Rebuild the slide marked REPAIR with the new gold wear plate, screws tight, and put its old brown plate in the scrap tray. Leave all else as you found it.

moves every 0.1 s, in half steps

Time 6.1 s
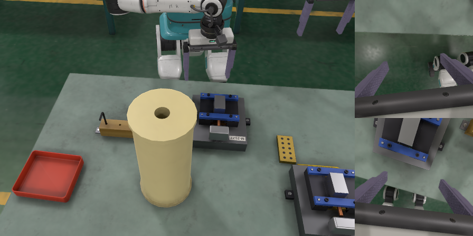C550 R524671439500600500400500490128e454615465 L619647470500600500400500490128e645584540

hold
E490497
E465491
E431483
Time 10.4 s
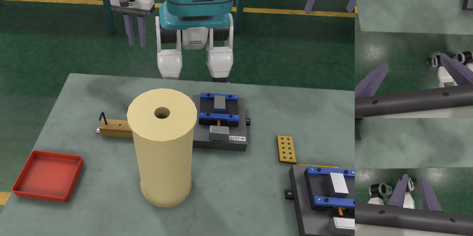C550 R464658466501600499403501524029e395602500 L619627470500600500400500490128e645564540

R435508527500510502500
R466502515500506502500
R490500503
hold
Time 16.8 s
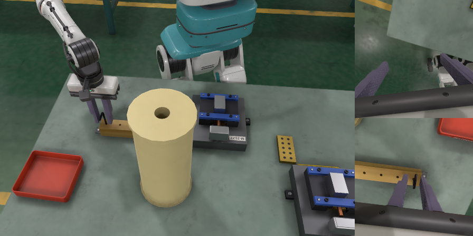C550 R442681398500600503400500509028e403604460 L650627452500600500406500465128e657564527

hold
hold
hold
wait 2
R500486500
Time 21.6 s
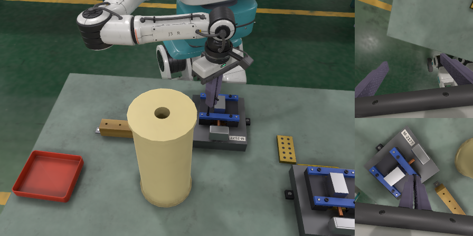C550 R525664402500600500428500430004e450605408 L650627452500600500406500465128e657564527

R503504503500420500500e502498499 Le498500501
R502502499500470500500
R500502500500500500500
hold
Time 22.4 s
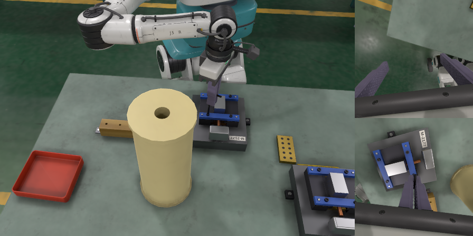C550 R525663402500600500455500411004e451604408 L650627452500600500406500465128e656564527

R502474499499504498500
R514480497500528500500
R526488496500556500500
R537494496500576500500
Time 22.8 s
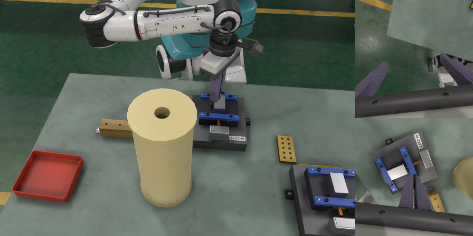C550 R528658402500600500436500423004e454602407 L650627452500600500406500465128e656563527

R545498493500588500500e545488488
R546502492500592500500
R545504494499590498500
R537508496499576498500
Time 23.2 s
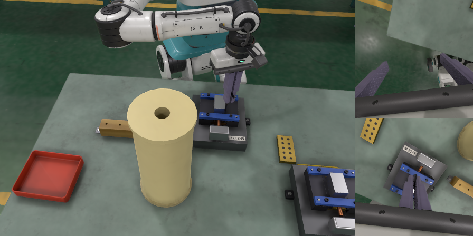C550 R537658400500600500404500473004e463600404 L650627452500600500406500465128e656564527

R524512496500556500500
R512516497500530500500
R504520498499510498500
R500520500
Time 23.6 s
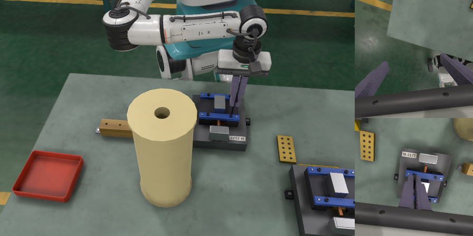C550 R541662400500600500400500508004e467602404 L650627452500600500406500465128e656564527

R498516501500492500500
R503510501500454500500
R504512500501414502500e508502499
R505512502501394502500e508500499
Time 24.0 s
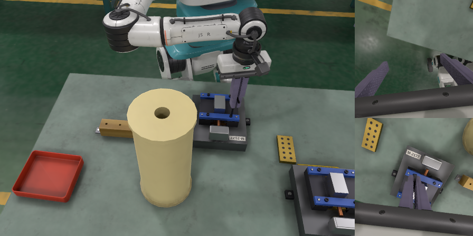C550 R542663400500600500403500475004e467603403 L650627452500600500406500465128e656564527

R503512503500390500500e502506499
R504512505500390500500e500504500
R502512504500400500500
R501510502498444501500
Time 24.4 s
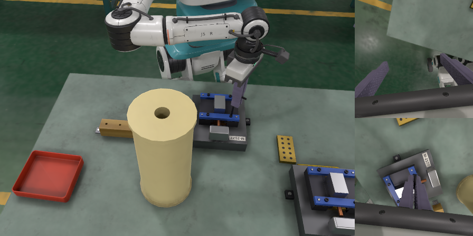C550 R543663401500600500451500413004e468602403 L650627452500600500407500465128e656564527

R499510498500490500500
R499508498500504500500
hold
hold
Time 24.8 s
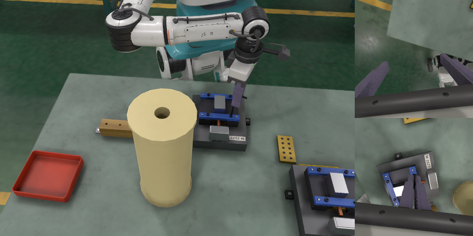C550 R543663401500600500454500411004e468602403 L650627452500600500406500465128e656564527

R499504498
R500500500
R500496500
R500490500
R500484500
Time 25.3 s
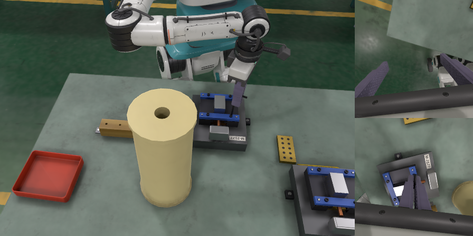C550 R543662401500600500455500411004e468602403 L650627452500600500406500465128e656564527

R497486499500508500500
R480492498500544500500
R464498497500582500500
R473500498500598500500
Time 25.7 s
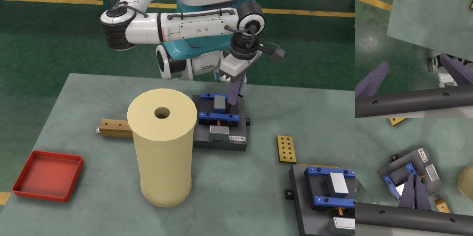C550 R539660400500600500428500431004e464601404 L650627452500600500406500465128e656564527

R488500496500600500500e488492503
R493500499501602502500e496488502
R493500499500594500500
R497508499500558500500
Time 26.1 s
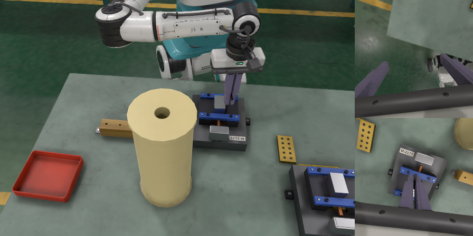C550 R537660400499600500400499499004e462600404 L650627452500600500407500465128e656564527

R500518500
R500524500500502500500
R500524500
R500516500
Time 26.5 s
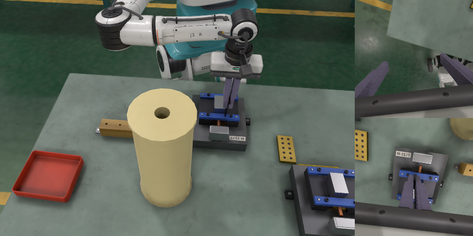C550 R537665400500600500400500508004e462602404 L650627452500600500406500465128e656564527

hold
hold
R500502500
R500496500
R500494500
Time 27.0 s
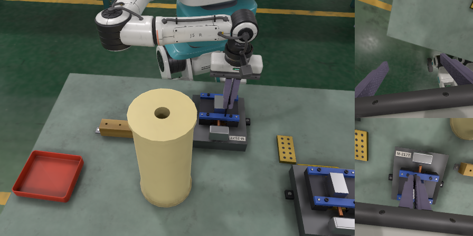C550 R537664400500600500400500507004e462602404 L650627452500600500406500465128e656564527

hold
hold
hold
R500490500
R502482499
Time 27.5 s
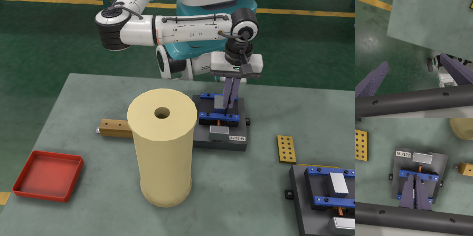C550 R537663400500600500400500507004e462602404 L650627452500600500406500465128e656564527

R517482499
R532490498
R523502497500502500500
R508514499
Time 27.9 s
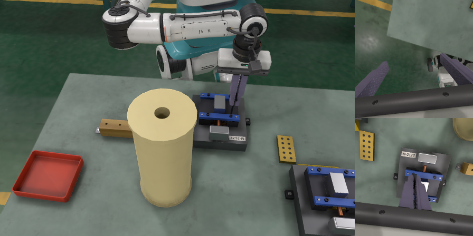C550 R541661400499600500400499508004e467601404 L650627452500600500407500465128e656564527

R500518500499500498500
R500516500499492498500
R503512501500454500500
R506506500500414500500e502500499
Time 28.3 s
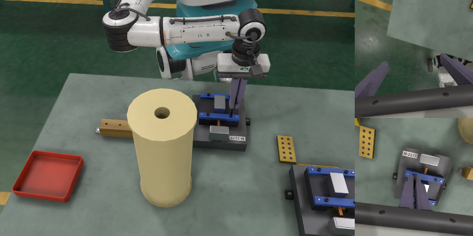C550 R541664400500600500400500493004e467603404 L650627452500600500406500465128e656564527

R507504501500396500500
R507504501500392500500
R506504504500392500500
R503504503499402498500
